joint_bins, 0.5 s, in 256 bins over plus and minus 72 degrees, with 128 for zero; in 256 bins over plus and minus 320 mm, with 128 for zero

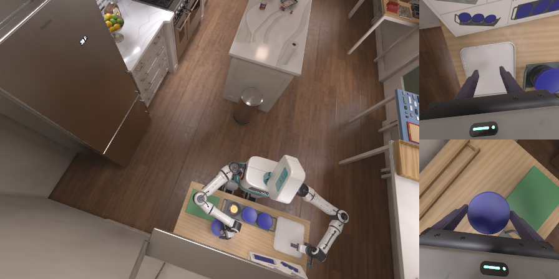R joints 93 36 -102 112 -106 94 -44, 451 -203 186, 19 -29 -94, -86 -51 -1, 124. L joints 75 75 -73 107 87 -94 31, 409 398 211, -1 0 -100, -1 -100 0, 62. Torso joints 377. Base. Camera 397 -417 1704, -38 -4 -92, -28 96 8

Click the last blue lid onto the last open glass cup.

129 110 128 148 143 137 186 205 127 128 130 128 128 127 128 123 127 128 128 128
